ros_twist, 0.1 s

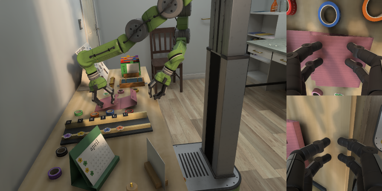R 282 -25 22, 53 1 -85, -85 -1 -53, 12, tips 19 -14 146, 18 14 146, -18 15 147, -18 -14 146. L 544 40 36, -28 -1 -96, 96 1 -28, 46, tips 18 31 147, 18 -31 147, -18 -31 147, -18 31 147. Base. Camera 386 1067 503, -4 -92 -40, -100 7 -7

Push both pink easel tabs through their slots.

right_twist: {linear: {x: 0.000, y: 0.000, z: 0.000}, angular: {x: 0.00, y: 0.00, z: 0.00}}
right_gripper: {position: 0.013}
right_thumb: {thumb_x: 0.000, thumb_y: 0.000, thumb_z: 0.000}
right_index: {index_x: 0.000, index_y: 0.000, index_z: 0.000}
right_middle: {middle_x: 0.000, middle_y: 0.000, middle_z: 0.000}
right_ring: {ring_x: 0.000, ring_y: 0.000, ring_z: 0.000}
left_twist: {linear: {x: -0.034, y: -0.001, z: 0.084}, angular: {x: -0.01, y: 0.37, z: 0.00}}
left_gripper: {position: 0.046}
left_thumb: {thumb_x: 0.000, thumb_y: 0.000, thumb_z: 0.000}
left_index: {index_x: 0.000, index_y: 0.000, index_z: 0.000}
left_middle: {middle_x: 0.000, middle_y: 0.000, middle_z: 0.000}
left_ring: {ring_x: 0.000, ring_y: 0.000, ring_z: 0.000}
cmd_vel: {linear: {x: 0.000, y: 0.000}, angular: {z: 0.00}}
